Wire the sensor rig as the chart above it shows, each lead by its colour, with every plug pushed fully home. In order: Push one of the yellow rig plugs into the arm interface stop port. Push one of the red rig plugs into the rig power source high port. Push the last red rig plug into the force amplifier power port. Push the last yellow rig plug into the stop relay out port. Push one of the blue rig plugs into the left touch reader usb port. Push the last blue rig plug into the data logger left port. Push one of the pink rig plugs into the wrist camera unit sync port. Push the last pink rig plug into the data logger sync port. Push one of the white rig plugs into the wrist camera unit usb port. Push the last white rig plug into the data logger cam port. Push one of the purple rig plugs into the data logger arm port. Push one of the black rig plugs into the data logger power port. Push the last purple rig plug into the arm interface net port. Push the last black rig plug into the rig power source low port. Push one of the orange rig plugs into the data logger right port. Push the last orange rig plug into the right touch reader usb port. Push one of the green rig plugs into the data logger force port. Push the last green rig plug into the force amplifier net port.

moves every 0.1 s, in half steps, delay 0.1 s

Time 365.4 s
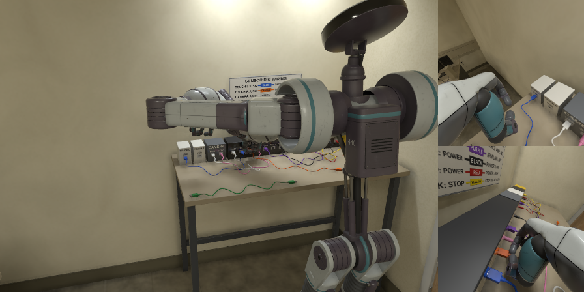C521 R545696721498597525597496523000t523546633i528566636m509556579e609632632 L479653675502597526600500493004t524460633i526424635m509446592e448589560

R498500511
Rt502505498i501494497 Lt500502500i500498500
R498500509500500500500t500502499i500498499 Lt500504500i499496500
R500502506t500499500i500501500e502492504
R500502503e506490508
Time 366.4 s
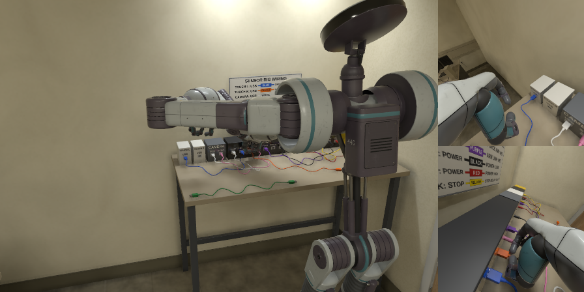C521 R546696721498597526597496523000t523543633i528569635m509556579e611630634 L479654675502597526600500493010t524464633i526420635m509446592e448588560

R498494499t501498500i498507500m500498509
R500486500t501501500i499501500m500499509e508488509
R503476497m500500506e517480517
R510462495i500498500m500501504e530476526
R527458481499500502500e567482539
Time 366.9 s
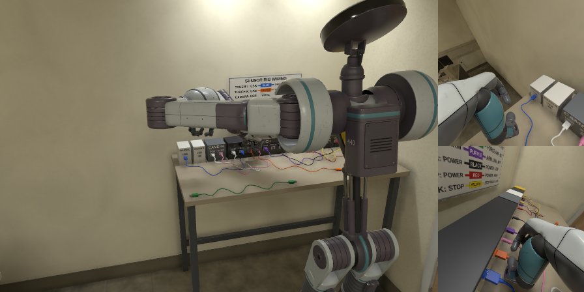C521 R546693721498597526597495523004t524541633i526577635m509554591e612628636 L479654675502597526600500493010t524464633i526420635m509446592e448589560

R548464465499498502500m500500501e601494542
R575468459499496502500e625508539
R589466464497494500500m500500501e631512531 L507498501500502500500
R599466480496492502500e627506525 L527506499499508502500
R601468500496492502500e621496519 L551514502499514502500
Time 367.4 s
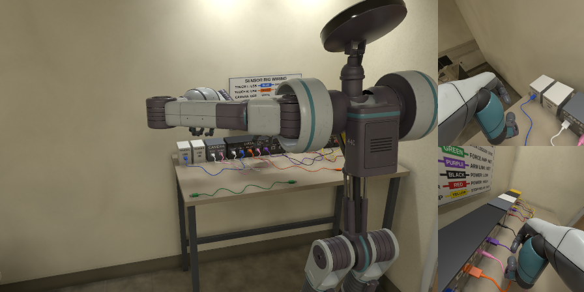C521 R562684712497596526596496526004t524541633i526576635m509554593e638627645 L479654675503597526600499492010t524464633i526420635m509446592e448589560

R600462515497492500500e613486516 L575518504502520501500
R602466519497492500500e610484510 L591526505500526500500
R602466519497492500500e608482506 L601532502500528500500
R602460519499492502500e608476500 L605526503501530498500
R603464512499492502500e607478495 L607528502500530500500
